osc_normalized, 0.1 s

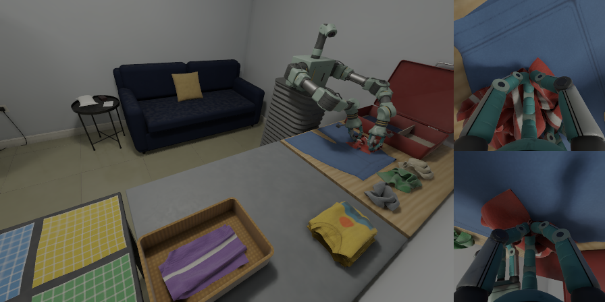R 520 37 835, 47 18 -87, -21 97 9, 2, tips 0 -6 148, 8 7 148, -9 6 148. L 634 31 832, 22 -19 -96, -1 -98 19, 0, tips 0 10 148, 4 -4 147, -6 -5 148. Base. Camera 970 -1331 1492, -65 45 -61, 51 86 8

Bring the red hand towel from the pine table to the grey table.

[0.000, 0.000, 0.070, 0.000, 0.000, 0.000, 0.33, 0.000, 0.000, 0.000, 0.000, 0.000, 0.000, 0.000, 0.000, 0.000, -0.002, -0.001, 0.072, 0.000, 0.000, 0.000, 0.34, 0.000, 0.000, 0.000, 0.000, 0.000, 0.000, 0.000, 0.000, 0.000, 0.000, 0.000, 0.000]
